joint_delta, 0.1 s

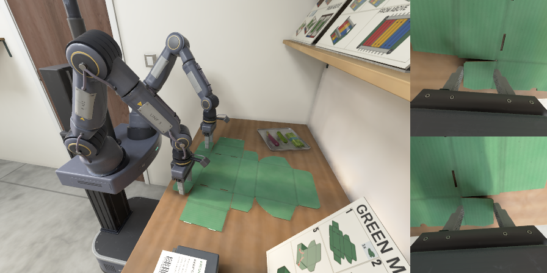R joints -10 33 -6 116 -24 34 31, 405 -164 852, 0 6 -100, -10 -99 -6, 62. L joints -10 37 -5 109 -22 38 18, 436 159 852, 0 -5 -100, -9 -99 5, 62. Torso joints 500. Base. Camera 593 -679 1381, -18 85 -50, 98 21 0

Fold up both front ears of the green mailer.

R522462543495544527463498 L523466543493548535464498 B500500500
